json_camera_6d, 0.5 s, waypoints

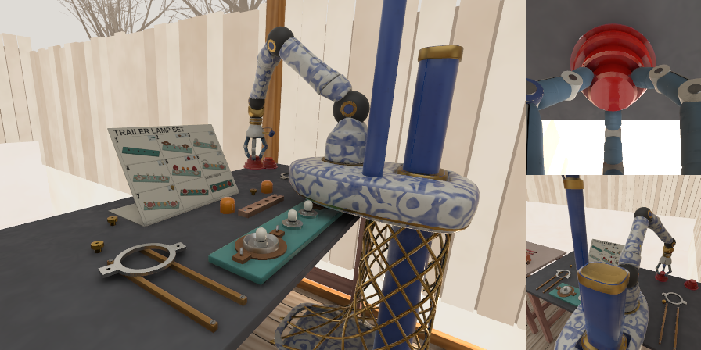R -40 -87 1312, -5 97 25, -90 7 -44, 40, tips 0 -29 146, 24 13 146, -25 14 146. Base. Camera 319, 3 -97 -23
{"arm": {"position": [-0.040, -0.087, 1.312], "rotation": [0.440, 0.242, -0.865, -0.897, 0.066, -0.437], "gripper": 0.040, "thumb": [0.000, -0.029, 0.146], "index": [0.024, 0.013, 0.146], "middle": [-0.025, 0.014, 0.146]}, "base": [0.000, 0.000, 0.000]}

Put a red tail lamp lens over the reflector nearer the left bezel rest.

{"arm": {"position": [-0.003, -0.076, 1.127], "rotation": [0.440, 0.236, -0.866, -0.897, 0.074, -0.436], "gripper": 0.026, "thumb": [0.000, -0.021, 0.143], "index": [0.013, 0.007, 0.142], "middle": [-0.013, 0.007, 0.141]}, "base": [0.000, 0.000, 0.000]}
